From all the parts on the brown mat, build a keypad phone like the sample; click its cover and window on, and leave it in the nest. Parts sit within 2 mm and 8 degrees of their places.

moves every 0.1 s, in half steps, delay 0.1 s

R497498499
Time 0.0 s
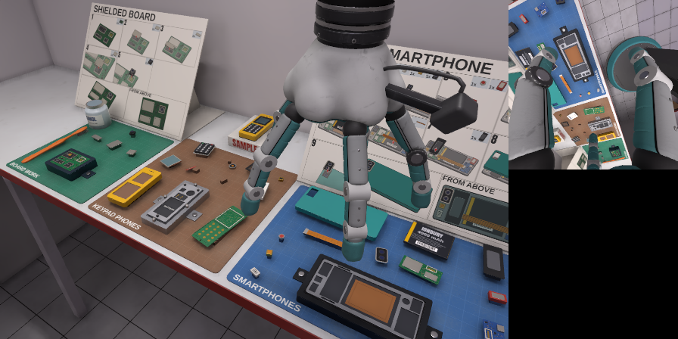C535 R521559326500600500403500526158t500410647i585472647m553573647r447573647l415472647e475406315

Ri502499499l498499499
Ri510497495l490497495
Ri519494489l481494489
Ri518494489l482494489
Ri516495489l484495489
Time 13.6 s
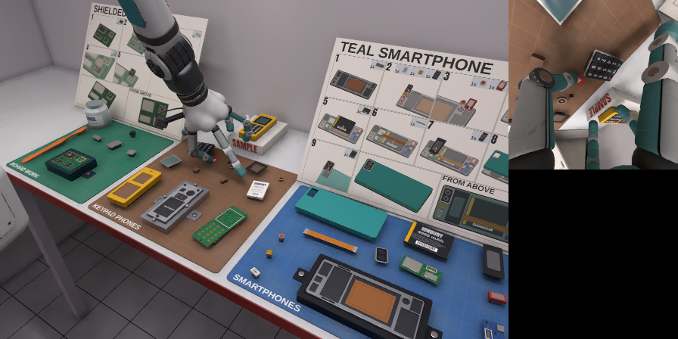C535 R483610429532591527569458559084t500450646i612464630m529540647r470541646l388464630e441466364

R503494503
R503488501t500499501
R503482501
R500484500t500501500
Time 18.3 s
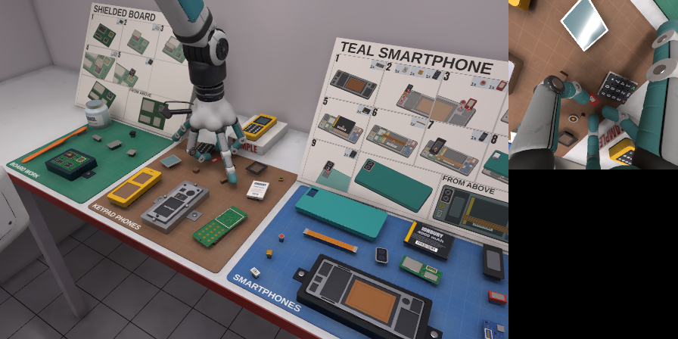C535 R478616425500600500575500566028t500478633i613464629m513518632r487518632l389464631e448474367

R497512499500498500500
R499508498
R499506498
hold
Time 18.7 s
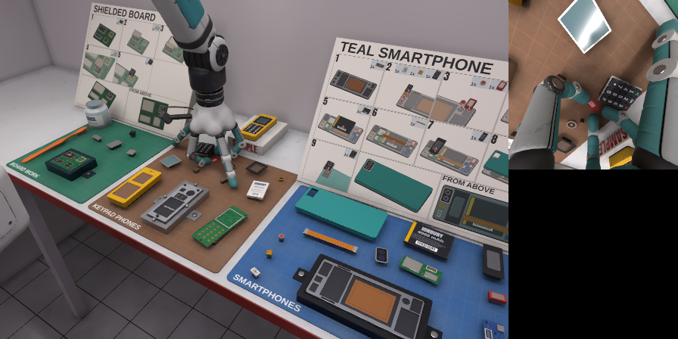C535 R477619425500600500574500567028t500478632i613464629m513518632r487518632l389464631e448476368

hold
Rt500503500m498498500r502498500l499500499
Rt500504500m497497500r503496500
Rt500504501m497497501
Rt500504501m498497501r502497501l498499498
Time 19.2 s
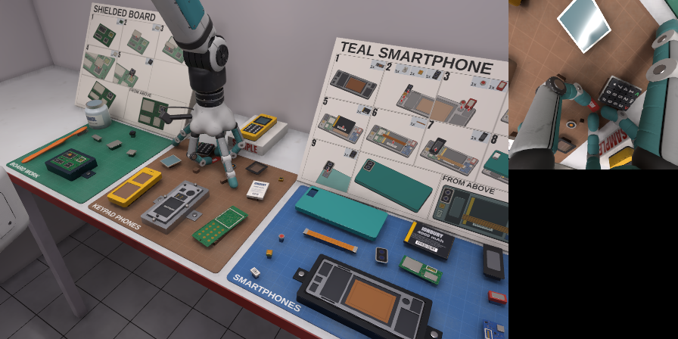C535 R477619425500600500574500567022t500482632i613464629m511516632r489515632l390464631e448476368

Rt500499500m501500500r500500501
Rt500500499i498501502m500499499r500499499l499499499
Ri496501504l501500500
Rt500502499i495502504m499499499r501499499l502501501
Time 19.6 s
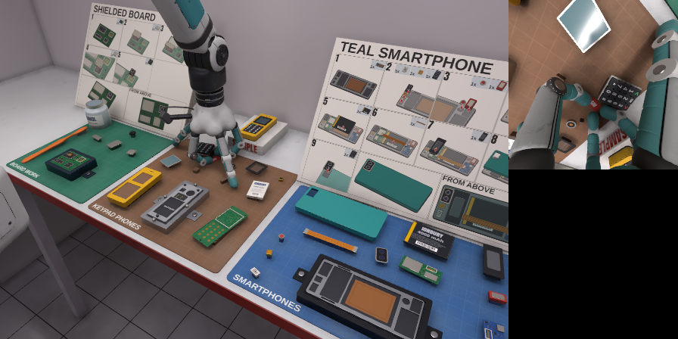C535 R478619425500600500574500567021t500482632i612464630m511515632r489515632l389464631e448476368

Rt500502500i496501503m499499500r501499500l501501501
Rl503501503
Ri497501502
R500498496
